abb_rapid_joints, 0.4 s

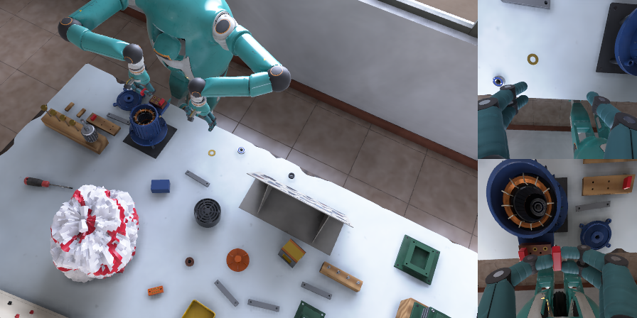R joints 97 35 -67 113 -88 96 7, 350 7 205, 1 -1 -100, 3 -100 1, 8, tips 0 -13 129, 12 12 130, -12 11 130. L joints 81 90 -74 138 -90 76 -21, 320 269 152, 0 -1 -100, 4 -100 1, 91, tips 0 55 145, 12 -54 146, -12 -54 147. Torso joints 468. Base. Camera 1034 816 1529, -41 -20 -89, -50 86 4
T_ROB_R: MoveAbsJ [97.2,34.7,-67.1,112.8,-88.3,95.5,6.5], vmax, fine, tool0;
T_ROB_R: g_MoveTo 7.6;
T_ROB_R: Set_thumb [0.0,-13.2,128.7];
T_ROB_R: Set_index [11.5,11.7,130.1];
T_ROB_R: Set_middle [-11.5,11.4,129.8];
T_ROB_L: MoveAbsJ [80.7,89.7,-73.5,137.5,-89.9,75.9,-21.1], vmax, fine, tool0;
T_ROB_L: g_MoveTo 91.2;
T_ROB_L: Set_thumb [0.0,54.6,145.1];
T_ROB_L: Set_index [11.5,-53.7,146.4];
T_ROB_L: Set_middle [-11.5,-53.8,146.7];
Set_torso [467.7];
Set_base [0.0,0.0,0.0];

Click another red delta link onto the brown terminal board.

T_ROB_R: MoveAbsJ [97.0,29.8,-69.0,112.9,-90.3,94.3,11.0], vmax, fine, tool0;
T_ROB_R: g_MoveTo 0.0;
T_ROB_R: Set_thumb [0.0,-8.8,125.9];
T_ROB_R: Set_index [11.5,7.7,128.3];
T_ROB_R: Set_middle [-11.5,6.7,127.3];
T_ROB_L: MoveAbsJ [80.7,89.8,-73.5,137.5,-89.9,75.8,-21.1], vmax, fine, tool0;
T_ROB_L: g_MoveTo 91.7;
T_ROB_L: Set_thumb [0.0,54.8,145.1];
T_ROB_L: Set_index [11.5,-54.1,146.4];
T_ROB_L: Set_middle [-11.5,-54.1,146.6];
Set_base [0.0,-0.1,0.0];
